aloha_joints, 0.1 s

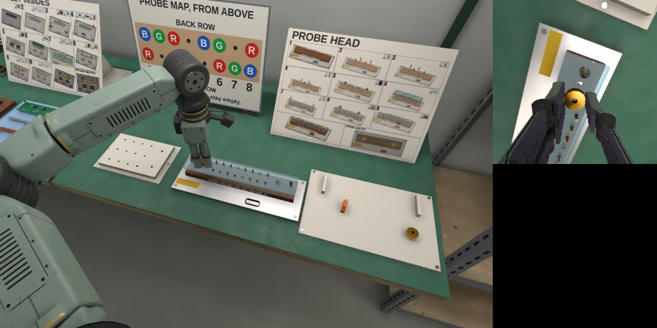R joints -69 97 81 105 81 97 33, 694 128 75, 1 0 -100, 94 33 0, 24. Torso joints 585. Base. Camera 280 -122 621, 60 20 -77, 30 -95 -1
[-1.197, 1.692, 1.412, 1.836, 1.414, 1.685, 0.577, 0.20, 0.585, 0.000, 0.000, 0.000]

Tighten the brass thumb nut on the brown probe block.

[-1.197, 1.672, 1.395, 1.836, 1.425, 1.706, 0.995, 0.32, 0.585, 0.000, 0.000, 0.000]
